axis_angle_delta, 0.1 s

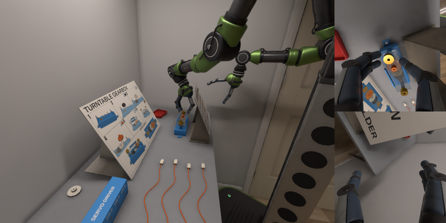R 356 -147 182, 68 19 -71, 68 18 71, 126, tips 0 -75 146, 12 74 147, -12 74 147. L 464 40 90, 0 0 -100, -100 -5 0, 39, tips 0 28 145, 12 -28 146, -12 -28 146. Base. Camera -22 749 443, 61 -69 -39, -75 -66 1

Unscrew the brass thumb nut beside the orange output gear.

right position: 0.0 0.0 0.0; thumb: 0.0 0.0 0.0
left position: 0.0 0.2 -0.2; rotation: -0.90 -0.17 -0.41 0.1; gripper: 2.2; thumb: 0.0 -1.4 -0.4; index: 0.0 1.1 -0.2; middle: 0.0 1.1 -0.2
base: 0.0 0.0 0.0
